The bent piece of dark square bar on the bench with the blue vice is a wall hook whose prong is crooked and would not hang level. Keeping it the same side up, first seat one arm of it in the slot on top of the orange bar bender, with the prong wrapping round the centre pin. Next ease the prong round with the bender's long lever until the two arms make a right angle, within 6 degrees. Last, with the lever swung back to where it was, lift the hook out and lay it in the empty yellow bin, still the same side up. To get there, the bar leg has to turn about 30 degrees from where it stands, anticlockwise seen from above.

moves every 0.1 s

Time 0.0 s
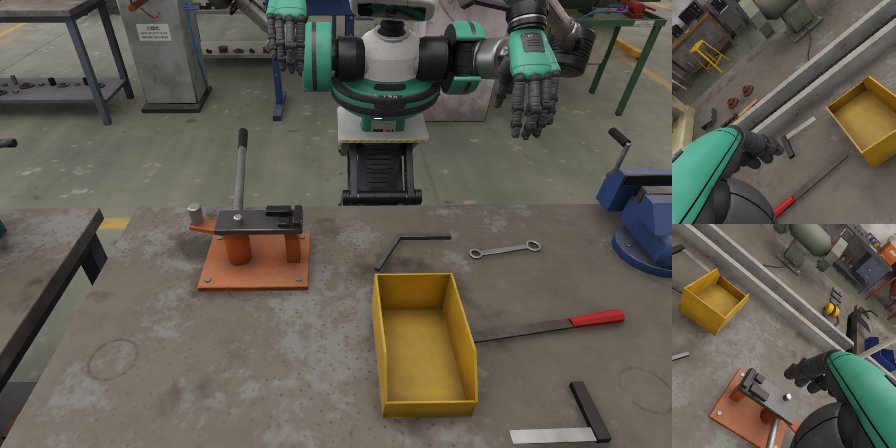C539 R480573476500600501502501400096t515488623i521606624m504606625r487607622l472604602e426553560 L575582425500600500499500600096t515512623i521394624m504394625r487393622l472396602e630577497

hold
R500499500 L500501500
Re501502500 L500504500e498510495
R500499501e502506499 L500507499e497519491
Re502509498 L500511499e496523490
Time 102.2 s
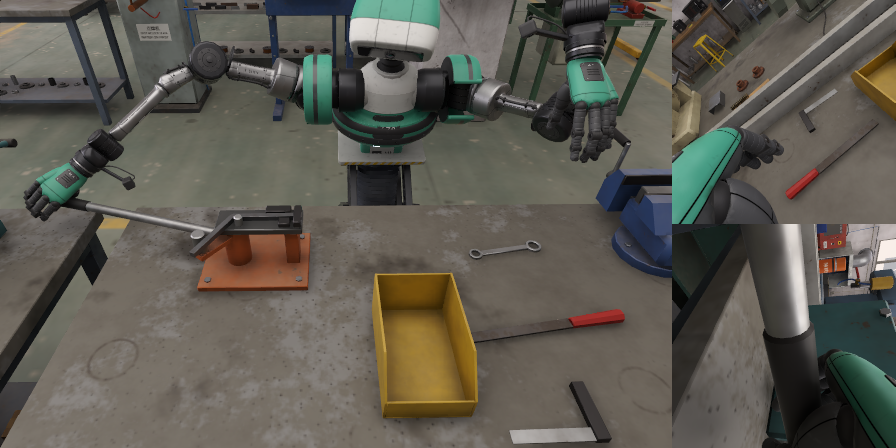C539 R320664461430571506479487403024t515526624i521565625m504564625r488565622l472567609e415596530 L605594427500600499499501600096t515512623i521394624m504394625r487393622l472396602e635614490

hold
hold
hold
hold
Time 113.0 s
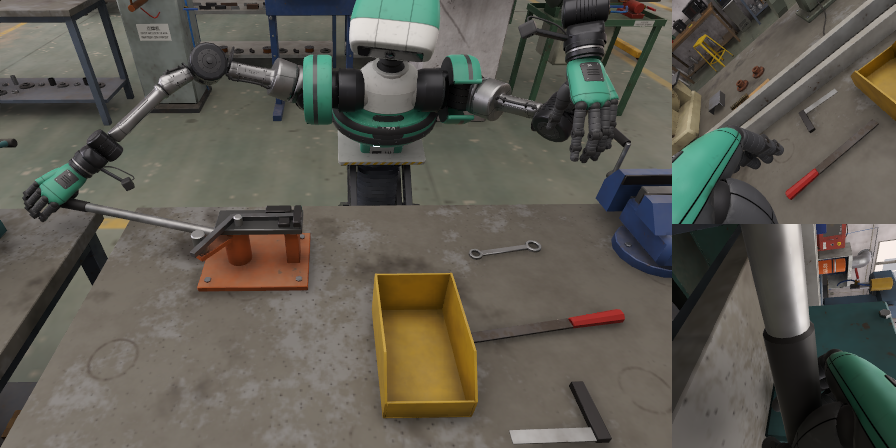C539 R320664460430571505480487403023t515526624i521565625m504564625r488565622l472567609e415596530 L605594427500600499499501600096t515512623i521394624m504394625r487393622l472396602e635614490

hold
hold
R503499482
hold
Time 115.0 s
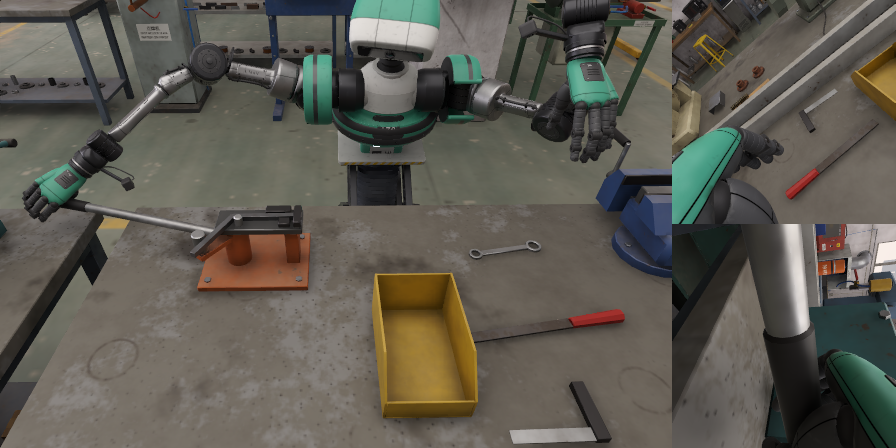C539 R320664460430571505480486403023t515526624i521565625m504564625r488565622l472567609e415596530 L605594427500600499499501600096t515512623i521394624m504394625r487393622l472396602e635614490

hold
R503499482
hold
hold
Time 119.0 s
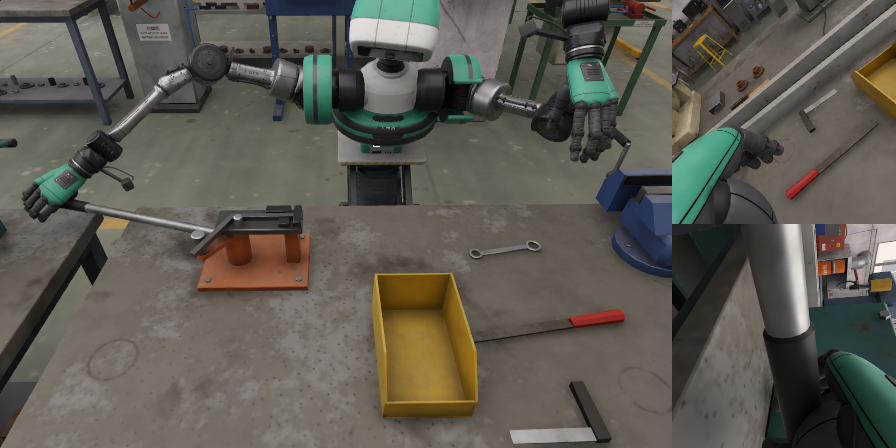C539 R320664459430571504480486403023t515526624i521565625m504564625r488565622l472567609e415596529 L605594427500600499499501600096t515512623i521394624m504394625r487393622l472396602e635614490

hold
hold
hold
hold
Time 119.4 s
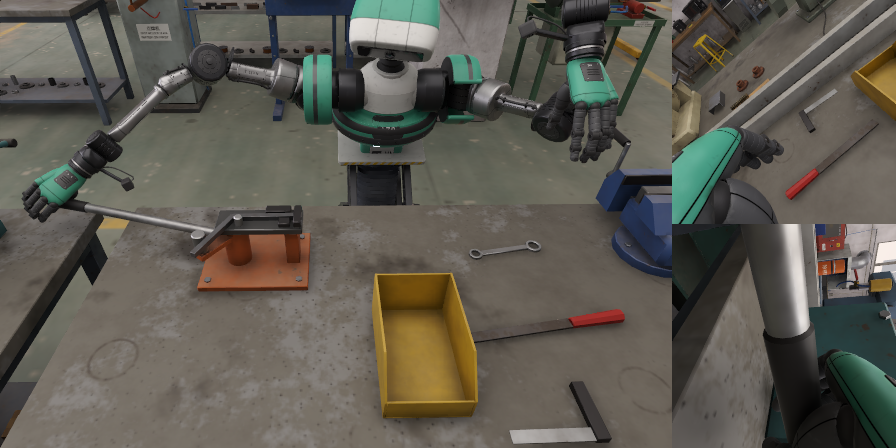C539 R320664459430571504480486403023t515526624i521565625m504564625r488565622l472567609e415596529 L605594427500600499499501600096t515512623i521394624m504394625r487393622l472396602e635614490

hold
R503499484502503502500t504527493
hold
hold
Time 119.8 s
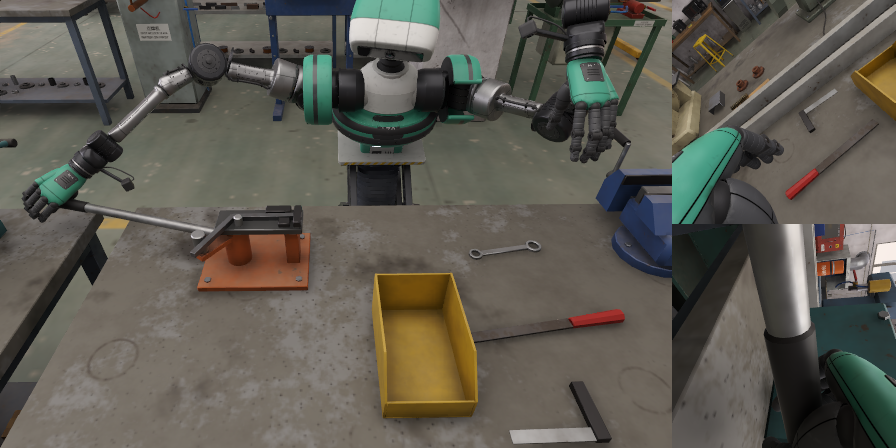C539 R320664459429571504480486403023t515526624i521565625m504564625r488565622l472567609e414597530 L605594427500600499499501600096t515512623i521394624m504394625r487393622l472396602e635614490

hold
hold
hold
hold
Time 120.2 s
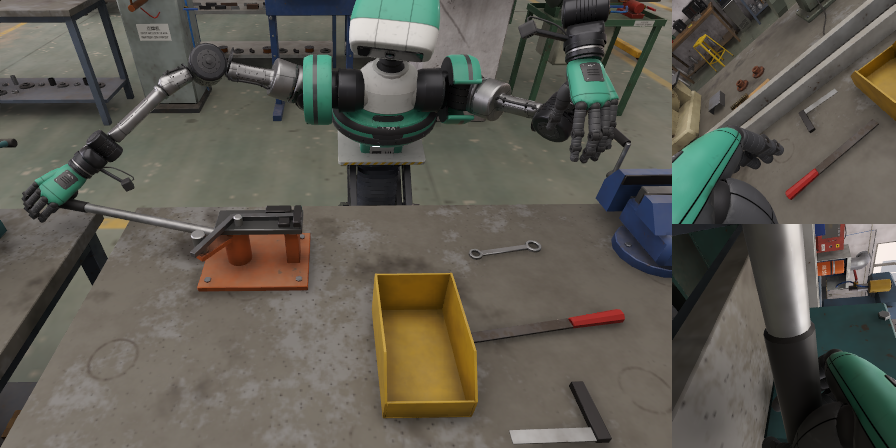C539 R320664459429571504480486403023t515526624i521565625m504564625r488565622l472567609e415597530 L605594427500600499499501600096t515512623i521394624m504394625r487393622l472396602e635614490

hold
hold
hold
hold
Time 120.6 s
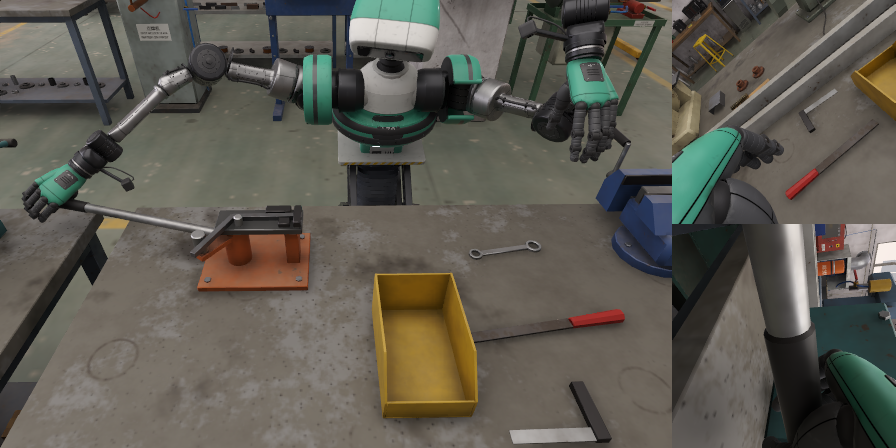C539 R320664459430571504480486403023t515527624i521565625m504564625r488565622l472567609e415597530 L605594427500600499499501600096t515512623i521394624m504394625r487393622l472396602e635614490

hold
hold
hold
hold
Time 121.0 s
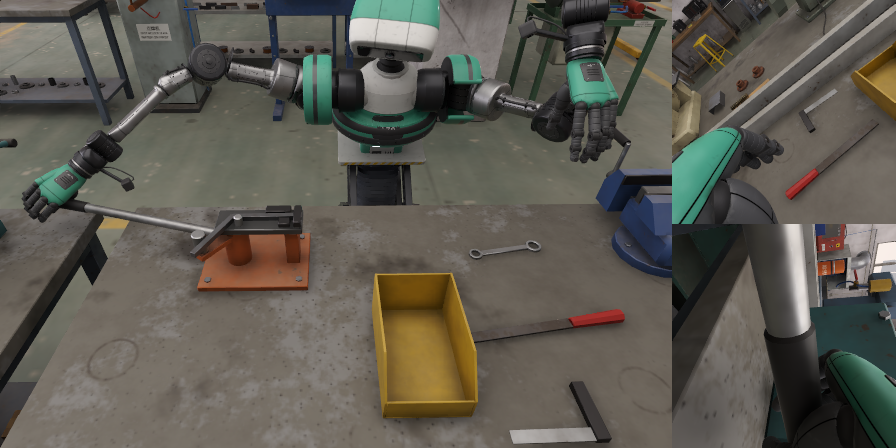C539 R320664459430571504480486403023t515527624i521565625m504564625r488565622l472567609e415597530 L605594427500600499499501600096t515512623i521394624m504394625r487393622l472396602e635614490

hold
hold
hold
R503498483
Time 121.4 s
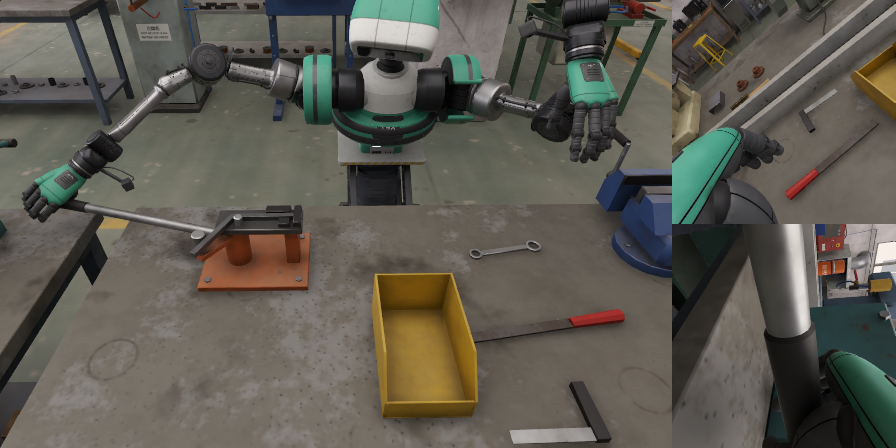C539 R320664459430571504480486403022t515527624i521565625m504564625r488565622l472567609e415597530 L605594427500600499499501600096t515512623i521394624m504394625r487393622l472396602e635614490

Re504498488
hold
hold
hold
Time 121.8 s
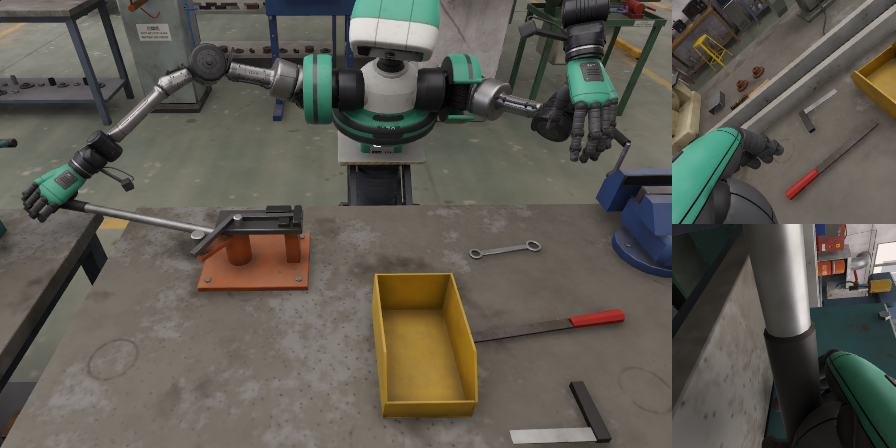C539 R320664459429571504480486403023t516527624i521565625m504564625r488565622l472567609e415597529 L605594427500600499499501600096t515512623i521394624m504394625r487393622l472396602e635614490

hold
hold
hold
hold
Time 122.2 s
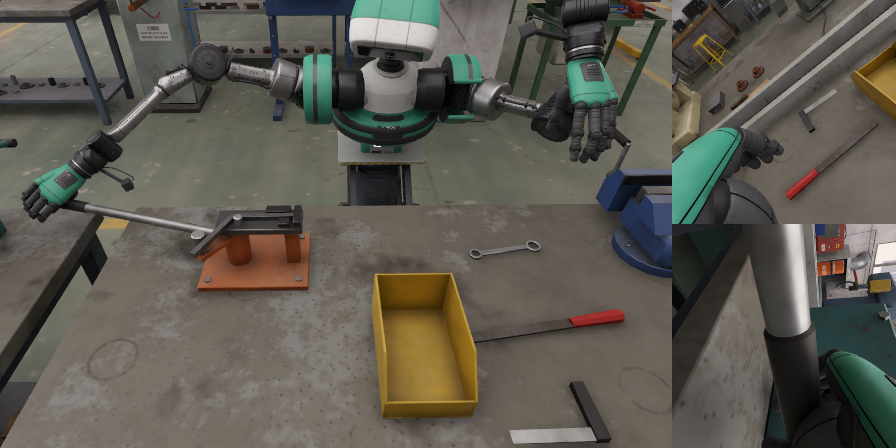C539 R320664459429571504480486403023t516527624i521565625m504564625r488565622l472567609e415597530 L605594427500600499499501600096t515512623i521394624m504394625r487393622l472396602e635614490

hold
hold
hold
hold
